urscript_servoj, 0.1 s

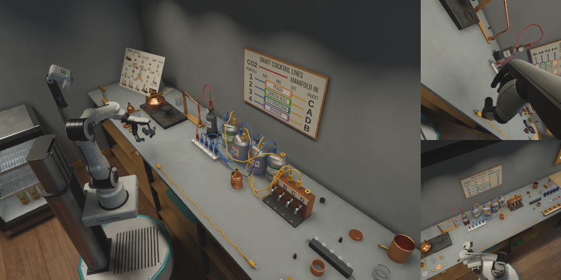R joints -79 -14 129 -72 80 41, 291 310 941, 21 -40 -89, 89 45 1, 18, tips 24 39 155, 24 95 157, 9 62 105, -14 57 94, -30 56 84. Torso joints 375. Base. Camera 474 -1200 2029, 12 78 -61, 98 -19 -6
servoj([-1.3708, -0.2458, 2.2450, -1.2550, 1.4016, 0.7086])
rq_move(221)
set_thumb([0.024, 0.039, 0.155])
set_index([0.024, 0.095, 0.157])
set_middle([0.009, 0.062, 0.105])
set_ring([-0.014, 0.057, 0.094])
set_little([-0.030, 0.056, 0.084])
set_torso([0.375])
set_base([0.000, 0.000, 0.0000])

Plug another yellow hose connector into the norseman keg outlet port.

servoj([-1.3698, -0.2477, 2.2465, -1.2539, 1.3999, 0.7092])
set_thumb([0.025, 0.039, 0.155])
set_index([0.024, 0.095, 0.156])
set_ring([-0.014, 0.057, 0.093])
set_base([0.007, -0.015, 0.0000])
